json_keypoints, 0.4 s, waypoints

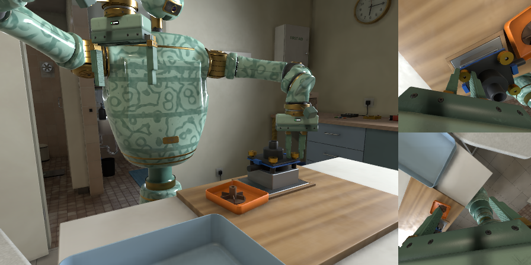R 414 -190 337, 0 0 -100, -64 -77 0, 110. L 439 288 117, 0 0 -100, -61 -79 0, 24. Base. Camera 946 -285 309, -88 44 -17, 45 89 -2
{"right": {"points": [413.2, -190.0, 457.0, 455.2, -140.5, 337.0, 371.9, -240.3, 337.1]}, "left": {"points": [438.3, 288.4, 237.4, 425.4, 270.7, 117.4, 452.4, 305.3, 117.4]}, "base": [0.0, 0.0, 0.000]}

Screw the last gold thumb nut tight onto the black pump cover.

{"right": {"points": [413.3, -189.5, 457.2, 454.8, -139.7, 337.1, 372.6, -240.4, 337.3]}, "left": {"points": [437.8, 288.3, 237.0, 420.6, 288.4, 116.9, 456.5, 288.6, 117.1]}, "base": [-0.1, 0.0, 0.000]}
